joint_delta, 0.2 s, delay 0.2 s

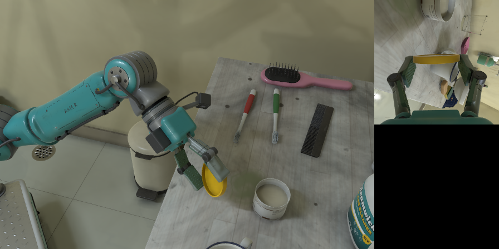R joints 38 22 106 -28 -79 -66, 782 -521 83, 25 -79 -56, 22 -52 83, 71. Camera 559 -840 619, 34 61 -72, 87 -49 0

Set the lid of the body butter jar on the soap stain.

R499496511550504653490
